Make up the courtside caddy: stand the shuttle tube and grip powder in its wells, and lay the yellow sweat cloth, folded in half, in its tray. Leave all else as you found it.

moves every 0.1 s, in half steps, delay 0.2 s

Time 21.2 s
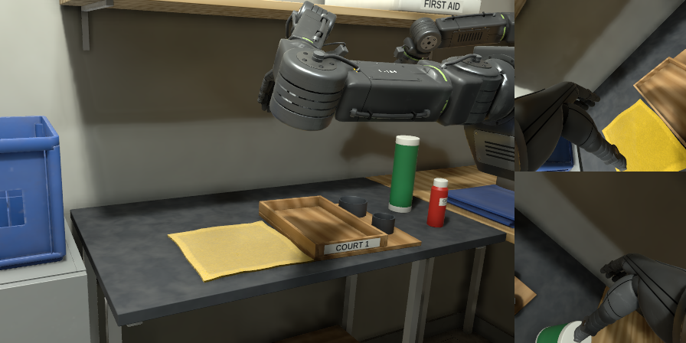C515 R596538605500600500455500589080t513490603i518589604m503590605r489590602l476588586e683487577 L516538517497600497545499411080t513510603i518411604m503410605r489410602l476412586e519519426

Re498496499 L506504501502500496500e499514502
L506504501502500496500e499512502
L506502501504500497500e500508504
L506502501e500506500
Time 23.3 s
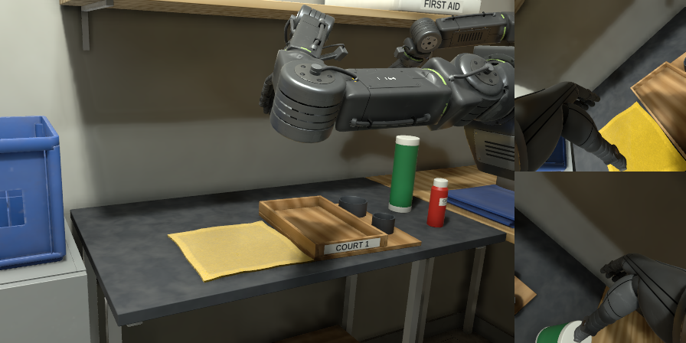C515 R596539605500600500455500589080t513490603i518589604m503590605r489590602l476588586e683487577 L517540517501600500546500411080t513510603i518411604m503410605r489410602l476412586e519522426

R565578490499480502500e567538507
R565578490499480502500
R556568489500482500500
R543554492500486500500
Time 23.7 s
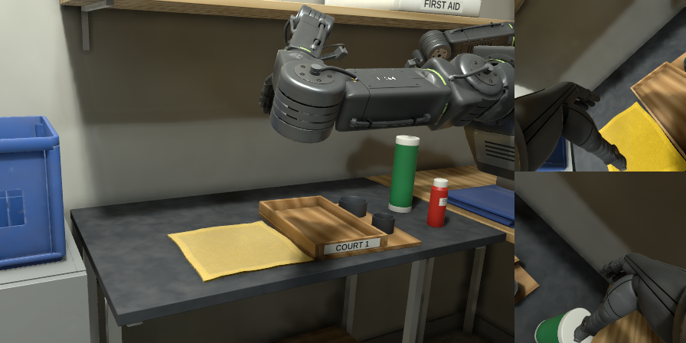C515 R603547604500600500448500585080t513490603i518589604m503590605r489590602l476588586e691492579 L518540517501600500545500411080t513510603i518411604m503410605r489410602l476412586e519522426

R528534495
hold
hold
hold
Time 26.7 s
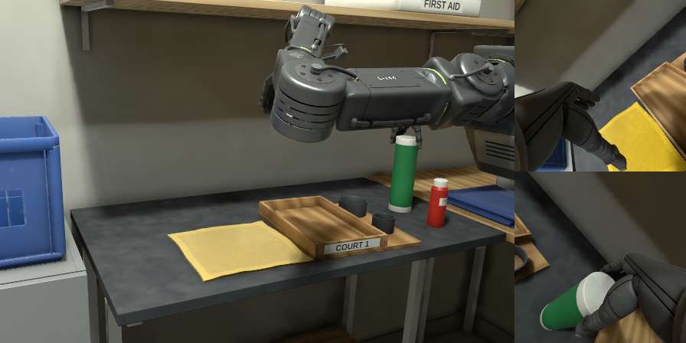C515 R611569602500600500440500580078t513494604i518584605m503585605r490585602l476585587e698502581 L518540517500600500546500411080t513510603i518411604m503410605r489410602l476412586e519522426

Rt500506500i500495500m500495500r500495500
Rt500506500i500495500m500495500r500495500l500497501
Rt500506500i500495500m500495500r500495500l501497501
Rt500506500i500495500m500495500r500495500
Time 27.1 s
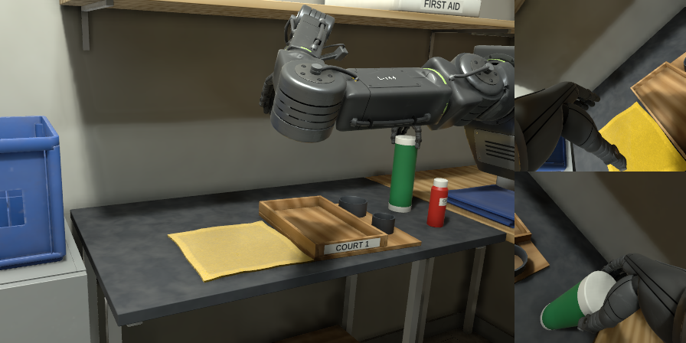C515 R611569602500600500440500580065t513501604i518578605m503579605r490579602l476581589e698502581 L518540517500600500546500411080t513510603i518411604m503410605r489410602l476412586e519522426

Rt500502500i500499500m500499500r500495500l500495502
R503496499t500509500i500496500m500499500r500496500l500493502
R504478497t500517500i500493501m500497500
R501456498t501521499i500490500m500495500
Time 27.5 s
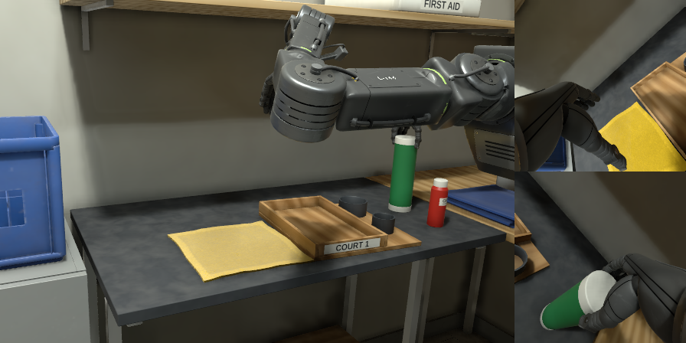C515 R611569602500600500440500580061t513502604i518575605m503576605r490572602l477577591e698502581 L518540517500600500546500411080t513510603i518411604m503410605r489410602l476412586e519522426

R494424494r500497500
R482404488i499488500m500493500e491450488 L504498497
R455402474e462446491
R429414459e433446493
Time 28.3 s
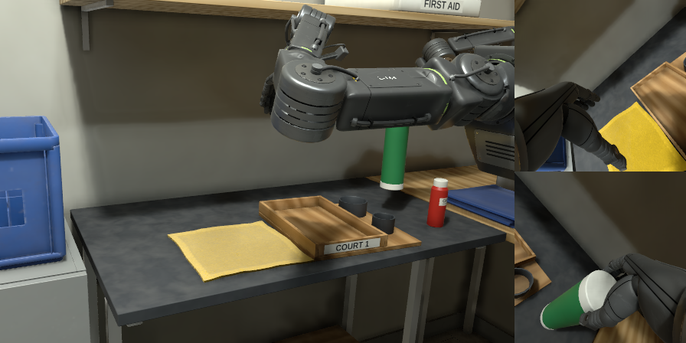C515 R597550595500600500440500580058t513505604i518575605m503576605r489572602l477572592e686491579 L518540517500600500546500411080t513510603i518411604m503410605r489410602l476412586e519522426

R385500435e374496484
R392502439e383502480
R414510449e406508481
R440518463e431512485
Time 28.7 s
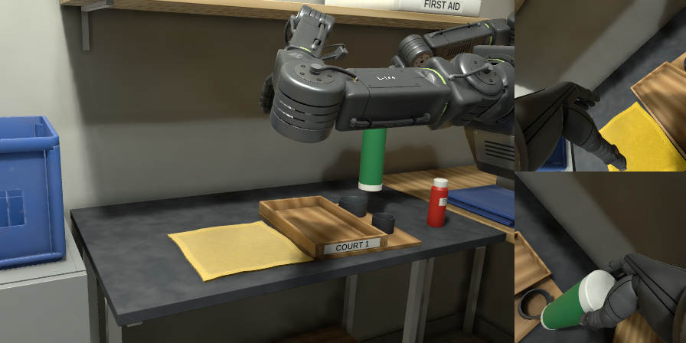C515 R579550586501600500440500580057t513505604i518575605m503576605r489572602l477572592e667490577 L518540517500600500546500411080t513510603i518411604m503410605r489410602l476412586e519522426

R467516477
hold
hold
R501500498
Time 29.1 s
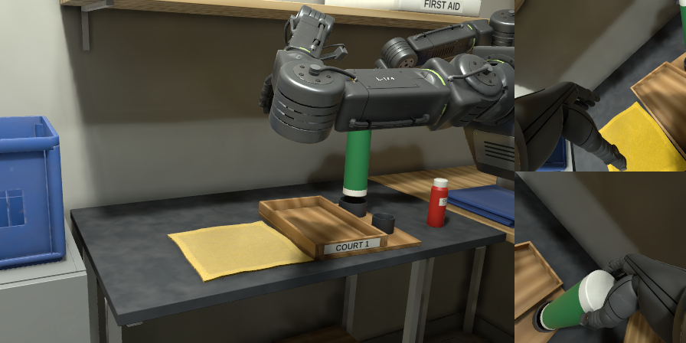C515 R571552581500600500440500580057t513505604i518575605m503576605r489572602l477572592e659491575 L518540517501600500546500411080t513510603i518411604m503410605r489410602l476412586e519522426

Rt499519499m501494500
hold
R503500499
R504508500
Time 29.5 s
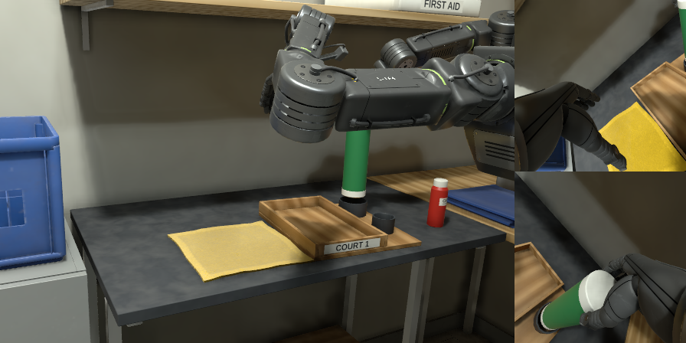C515 R571552581500600500440500580058t513505604i518575605m503576605r489572602l477572592e659491575 L518540517500600500546500411080t513510603i518411604m503410605r489410602l476412586e519522426

R504520500
R504532500
R503542499
R503550499
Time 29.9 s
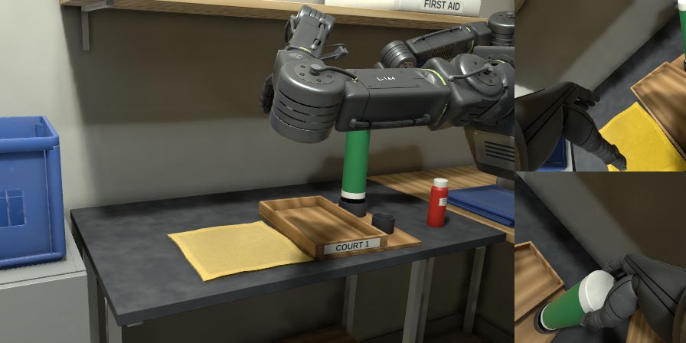C515 R571555582500600500440500580058t512505605i518575605m504576606r489572602l477572592e658492576 L518540517501600500546500411080t513510603i518411604m503410605r489410602l476412586e519522426

R503554499
R503550499
R504540497
R505526498
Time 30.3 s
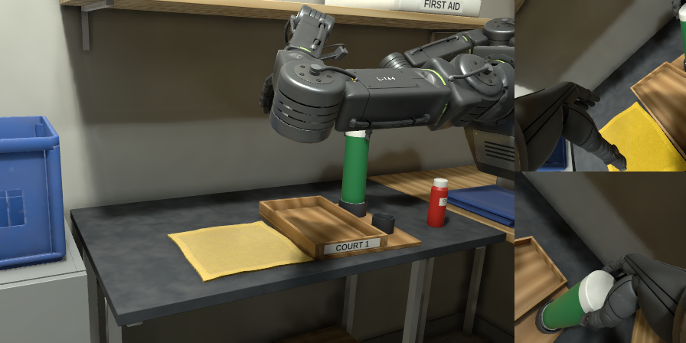C515 R571563582500600500440500580058t512505605i518575605m504576606r489572602l477572592e657497577 L518540517501600500546500411080t513510603i518411604m503410605r489410602l476412586e519522426

hold
hold
hold
hold
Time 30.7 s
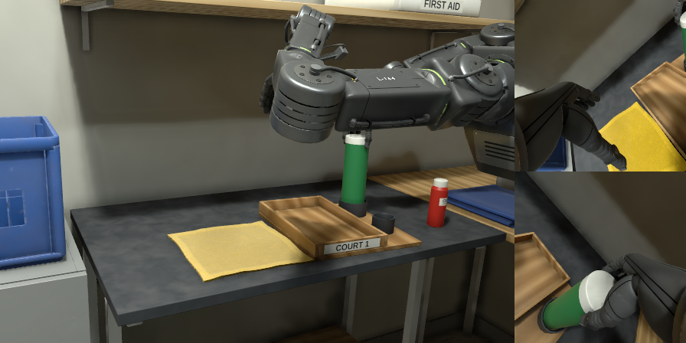C515 R571566581500600500440500580058t512505605i518575605m504576606r489572602l477572592e657499577 L518540517501600500546500411080t513510603i518411604m503410605r489410602l476412586e519522426

R502500501
R502502501t501515499i499492500m500496499e495496497
Rt500505500i500497500m500498500r500499500
Rt500499500i500501500m500501500r500501500
Rt500499500m500502500r500502500l500501500
R503502499t500499500i500502500m500502500r500503500
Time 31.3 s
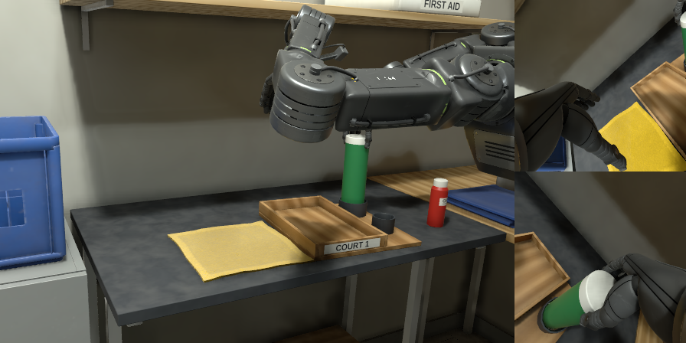C515 R571566581500600500440500580059t512504604i518575605m504576605r489572602l477572592e656498577 L518540517500600500546500411080t513510603i518411604m503410605r489410602l476412586e519522426

Rt500499500i500503500m500503500r500503500
R503496499t500494500i500506500m500506500r500507500l500505499
R503476499t500489499i500507500m500511500r500514500l500511496
R506452501500498500500t500490499i500506500m500509500r500511500l500511496
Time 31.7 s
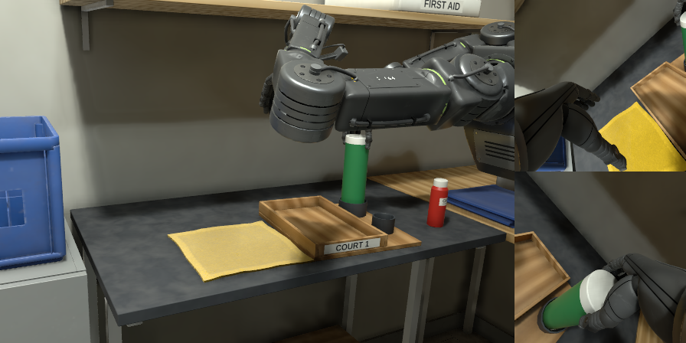C515 R571567582500600500440500580063t512502604i518577605m504578605r489574602l477573592e656498577 L518540517501600500546499411080t513510603i518411604m503410605r489410602l476412586e519522426

R525436509500492500500i500506499m500505500r500508500l500508496
R548434521500484500500l500505497
R579464536500472500500e600486520
R605498545500462500500e625504525
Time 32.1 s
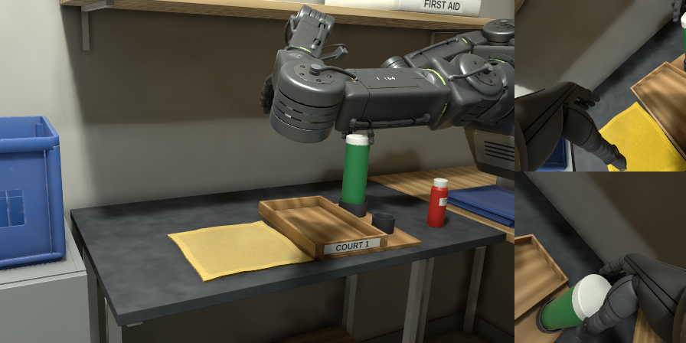C515 R571562582500600500440500580080t512491603i518586605m503588605r489587603l477583588e658496577 L518540517501600500546500411080t513510603i518411604m503410605r489410602l476412586e519522426

R624532540500456500500e640522523
R633550524500454500500e648534516
R633558494500454500500e642538506
R630562466500456500500e638540497
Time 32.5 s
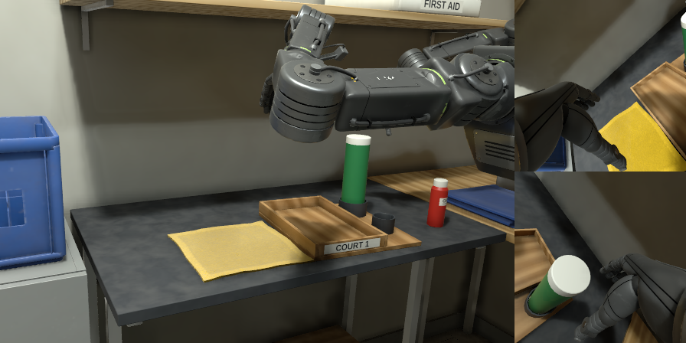C515 R587560589500600500425500566080t512490603i518588604m503588605r489589603l477584588e681496581 L518540517501600500545500411080t513510603i518411604m503410605r489410602l476412586e519522426

R626564443500456500500e629538488
R623564432498458499500
R619562428498458499500
R611560430498462499500
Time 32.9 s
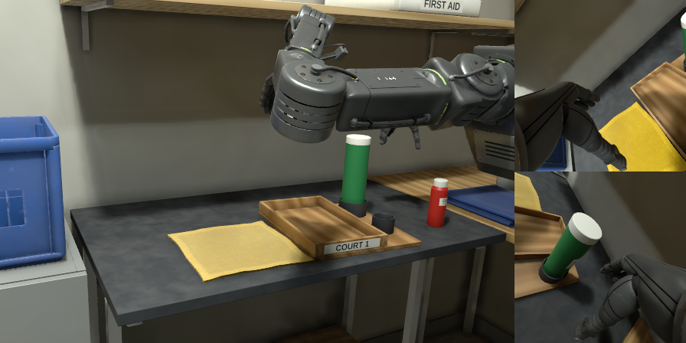C515 R607569584499600501411499546080t512490603i518588604m503588605r489589603l477584588e702502580 L518540517501600500546500411080t513510603i518411604m503410605r489410602l476412586e519523426

R594550439498466499500
R574540451498474499500e573538471
R547524468e547530480
hold
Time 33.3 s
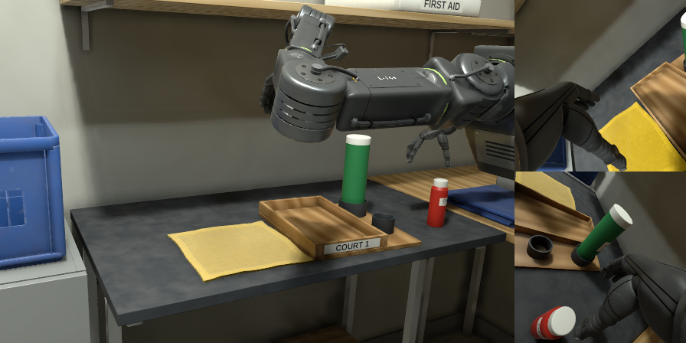C515 R623578575499600501404499528080t512490603i518588604m503588605r489589603l477584588e717508575 L518540517501600500545500411080t513510603i518411604m503410605r489410602l476412586e519522426

hold
hold
hold
hold
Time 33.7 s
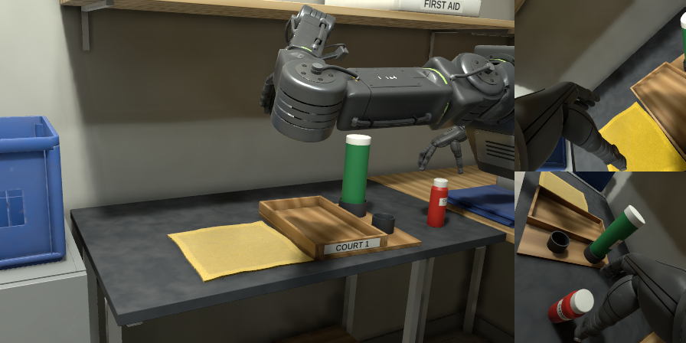C515 R627580572500600500403500523080t512490603i518588604m503588605r489589603l477584588e720511573 L518540517500600500546500411080t513510603i518411604m503410605r489410602l476412586e519522426

R502518496t500509501i500492501m500495500r500496500l499495503
R503534495t500515501i500486501m500489500r500490500
R503548495m500489500r500489500
R504546497t500505500i500496500m500490500r500490499l500497501
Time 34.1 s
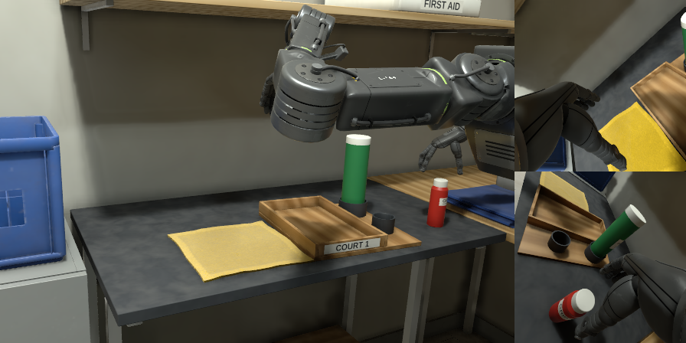C515 R627582571500600500403500523071t513498605i518580606m503584605r489584603l476581590e720512574 L518540517500600500546500411080t513510603i518411604m503410605r489410602l476412586e519522426

R503534499t500502500i500498500m500495500r500496500
Rt500504500m500500499r500497500l501497501
Rt500501500m500499500l501497501
hold
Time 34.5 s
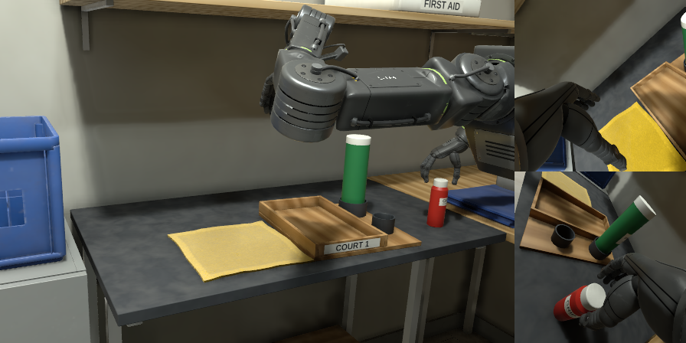C515 R627588571500600500403500523057t513505605i518574606m504575605r489575602l477577591e719515575 L518540517500600500546500411080t513510603i518411604m503410605r489410602l476412586e519522426

hold
R501500498t500502500i500498500m500498500r500498500l500496500
R501502498t500504500i500496500m500495500r500495500l500494500
Ri500496500
Rt500504500i500496500m500495500r500495500l499495500
Rt500504500i500495500m500495500r500495500l500495500
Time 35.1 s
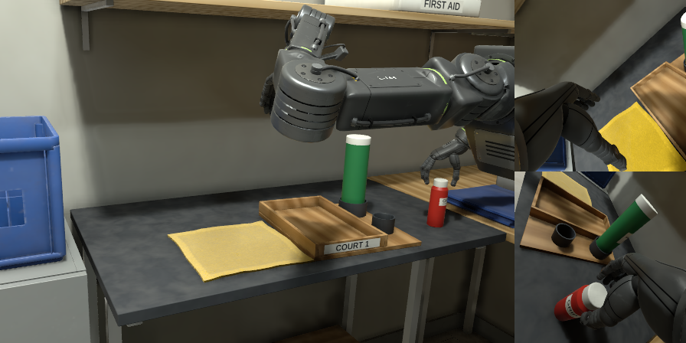C515 R627589571500600500403500523051t513508605i518571606m504571605r489571602l477570592e719516575 L518540517500600500546500411080t513510603i518411604m503410605r489410602l476412586e519522426

Rt500504500m500495500r500495500l500494500
Rt500504500i500495500m500495500r500495500l500495500
Rt500504500i500495500m500495500r500495500l500495500
Rt500504500i500494500m500495500r500495500l500495500
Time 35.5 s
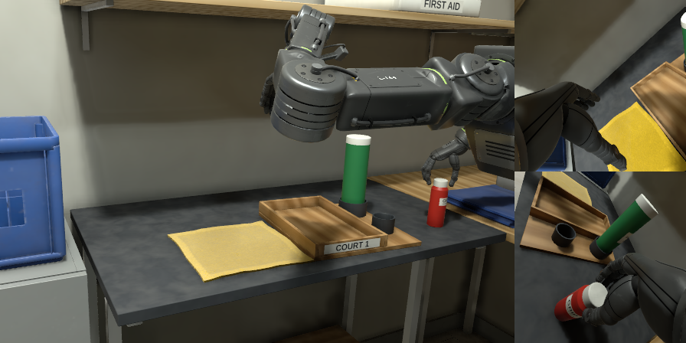C515 R627589571500600500403500523042t513512605i518567606m504566605r489566602l477565592e719516575 L518540517500600500546500411080t513510603i518411604m503410605r489410602l476412586e519522426

Rt500504500i500494500m500495500r500494500l500495500
Rt500505500i500494500m500495500r500494500l500495500
R503496499t500499500i500499500m500495500r500494500l500495500
R503478499t500505499i500497499m500499499l500498500
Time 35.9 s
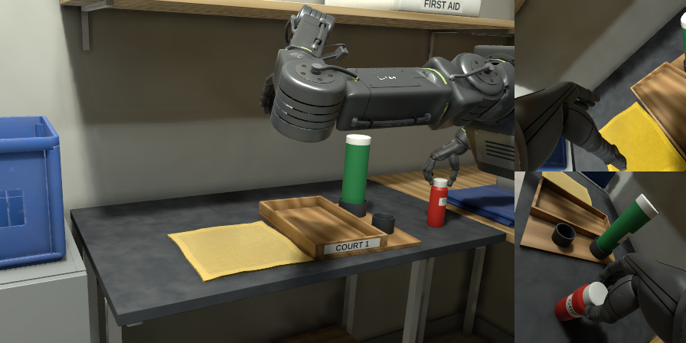C515 R627589571500600500403500523032t513515605i518561606m504560605r489560602l477559592e719516575 L518540517500600500546500411080t513510603i518411604m503410605r489410602l476412586e519522426

R501454498t501512498i500494499m500498499
R492422493500498500500t501520495i499491497m500497498
R477400488500496500500i499490497m500495498r500499500e489442499
R448400474500492500500t501519495i499488497m500493498r500498500l500499500e454436514
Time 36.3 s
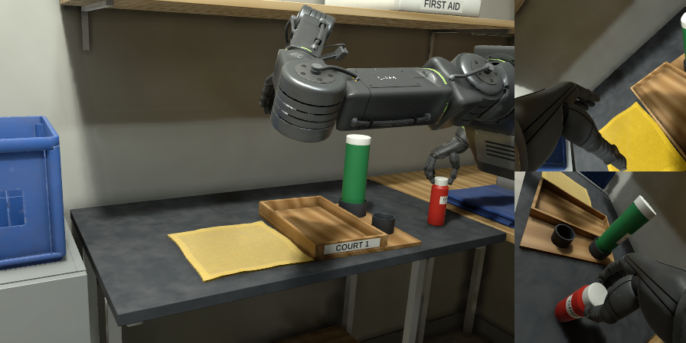C515 R627585571500600500403500523030t513517604i518559606m504559605r489554602l477555592e720513574 L518540517500600500546500411080t513510603i518411604m503410605r489410602l476412586e519522426

R419418461500490500500t502517496e416440530
R393448449500488500500e381454540
R378474443500486500500e359470542
R371490440500486500500e348480536
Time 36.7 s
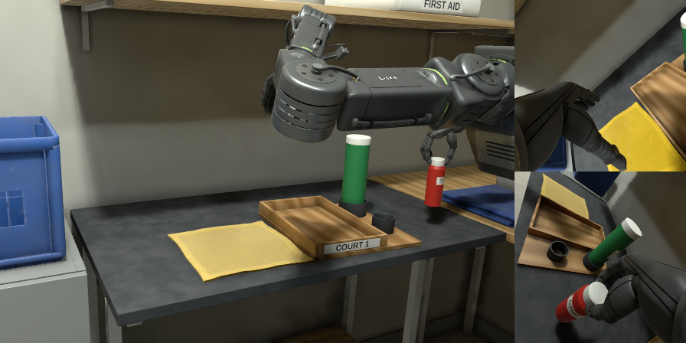C515 R619571568500600500402500520028t513518604i518559605m503559605r489552602l477554592e710504577 L518539517500600500546500411080t513510603i518411604m503410605r489410602l476412586e519522426

R371498435499484502500e345492525
R378500432499484502500e351498515
R389502428499486502500e363504505
R413510437501488503500e391512500
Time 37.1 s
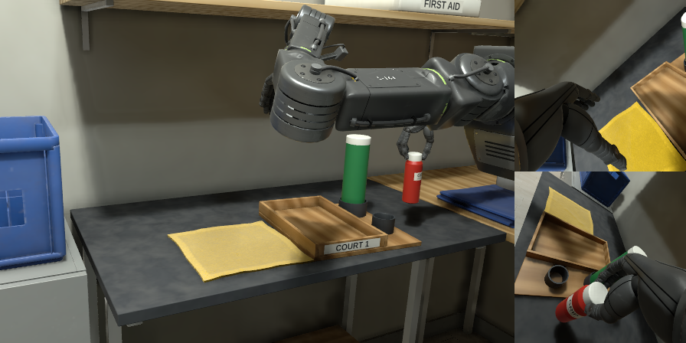C515 R602569560501600500401501513028t513518604i518559605m503559605r489552602l477554592e693502582 L518540517500600500546499411080t513510603i518411604m503410605r489410602l476412586e519522426

R440518452t500518496e421518498
R468518471
hold
hold
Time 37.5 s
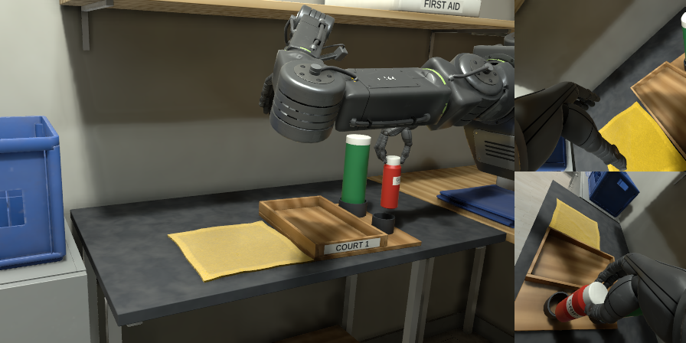C515 R586571550501600500400501506028t513518604i518559605m503559605r489552602l477554592e672503582 L517540517501600500546500411080t513510603i518411604m503410605r489410602l476412586e519522426

R502500496
hold
hold
R503508499495500502500
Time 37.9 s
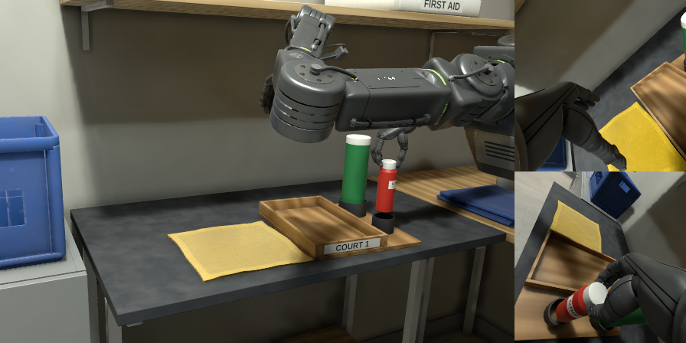C515 R585572549500600500400500506028t512518604i518559605m503559605r489552602l477554592e671504582 L518540517500600500546500411080t513510603i518411604m503410605r489410602l476412586e519522426

R504520500492500502500
R506532501
R506540501
R504548500
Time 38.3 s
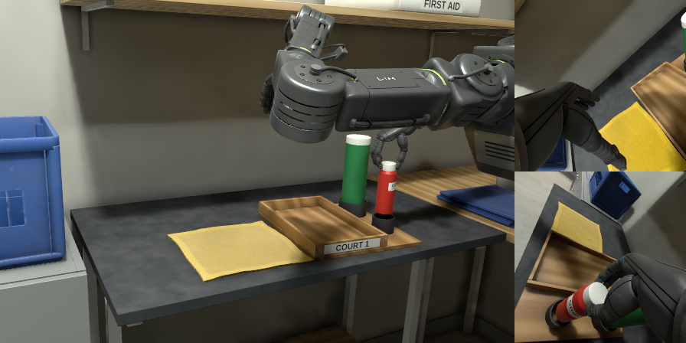C515 R585574549499600498400499506028t512518604i518559605m503559605r489552602l477554592e672505582 L518540517501600500546500411080t513510603i518411604m503410605r489410602l476412586e519522426

R503556499
R503554499
R503546499
R504528497
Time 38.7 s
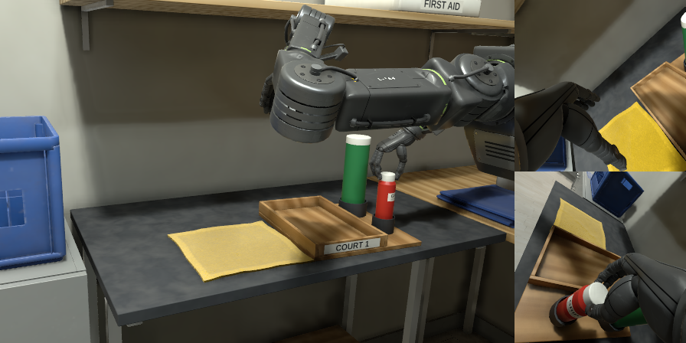C515 R585582549499600496400499506028t512518604i518559605m503559605r489552602l477554592e672511583 L518540517501600500546500411080t513510603i518411604m503410605r489410602l476412586e519522426

hold
hold
R503502499
hold
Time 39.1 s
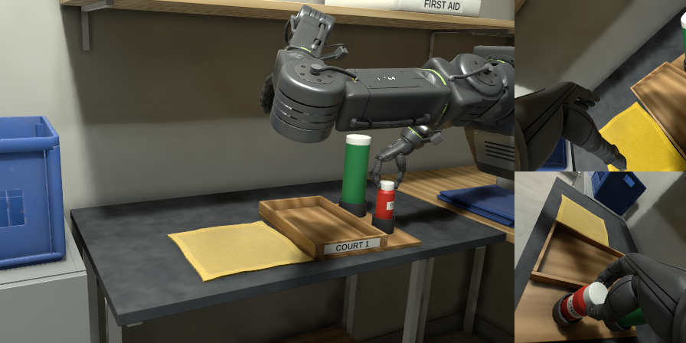C515 R585586549499600497400499506028t512518604i518559605m503559605r489552602l477554592e671516583 L518540517500600500546500411080t513510603i518411604m503410605r489410602l476412586e519522426

hold
R503504499t501509498i500494499m500497499
Rt500501500i500500501m500500501
Rt500499500i500501500m500501500r500501500l500501500
Rt500499500i500502500m500502500r500502500l500502500
Rt500498500i500502499m500502499r500503500l500503500
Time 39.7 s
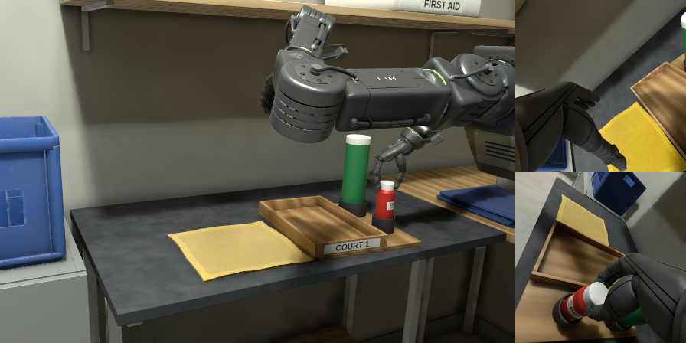C515 R585586549499600497400499506030t512517604i518560606m503560606r489552602l477554592e671516583 L518540517501600500546500411080t513510603i518411604m503410605r489410602l476412586e519522426

R503496499t500498500i500503500m500503500r500504500l500504500
R503476499t501492500i500508500m500508500r500510500l500513500e496474498
R503454499t501489500i500512500m500512500r500515500l500517500e504458497
R503440499t501491500l500513500
